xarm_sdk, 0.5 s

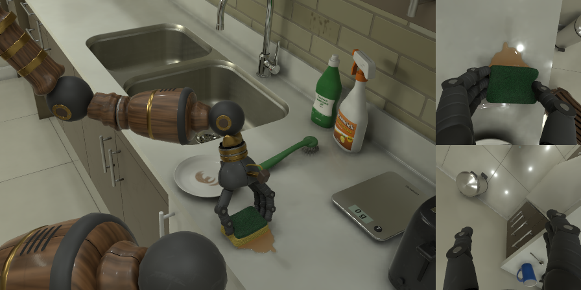R 699 -236 1115, 0 0 -100, 0 100 0, 126, tips 0 -75 145, 23 74 147, 0 74 147, -23 74 147. L 682 271 934, 31 -26 -91, -64 -76 0, 74, tips 0 51 145, 23 -39 147, 0 -41 147, -23 -42 147. Camera 783 -490 1680, -18 79 -58, 97 25 4
right.set_servo_cartesian([698.9, -236.4, 1114.6, -180.0, 0.0, -180.0])
right.set_gripper_position(850)
right.move_thumb(0.0, -75.3, 145.1)
right.move_index(23.0, 73.6, 146.7)
right.move_middle(0.0, 73.6, 146.7)
right.move_ring(-23.0, 73.6, 146.7)
left.set_servo_cartesian([681.6, 270.5, 933.6, -179.9, -24.0, -40.2])
left.set_gripper_position(501)
left.move_thumb(0.0, 51.0, 144.9)
left.move_index(23.0, -39.1, 146.8)
left.move_middle(0.0, -41.1, 146.9)
left.move_ring(-23.0, -41.8, 146.9)

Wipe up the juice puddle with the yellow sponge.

right.set_servo_cartesian([698.8, -236.2, 1114.6, -180.0, 0.0, -180.0])
left.set_servo_cartesian([694.9, 230.5, 927.8, -179.9, -23.9, -40.1])
left.set_gripper_position(406)
left.move_thumb(0.0, 47.2, 145.2)
left.move_index(23.0, -38.2, 146.7)
left.move_middle(0.0, -38.0, 146.7)
left.move_ring(-23.0, -38.6, 146.8)
